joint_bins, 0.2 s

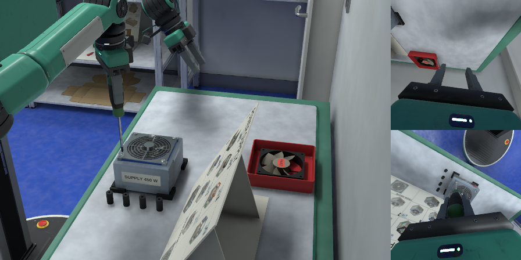R joints 90 49 -76 126 -82 101 -140, 453 -188 274, 2 0 -100, -61 79 -1, 29. L joints 93 51 -98 128 54 -75 79, 563 183 202, 57 -5 -82, 8 100 0, 50. Torso joints 680. Base. Camera 860 -1146 795, -19 84 -52, 98 22 0

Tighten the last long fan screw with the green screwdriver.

126 128 127 129 125 126 128 0 128 128 128 128 128 128 128 117 128 128 128 128
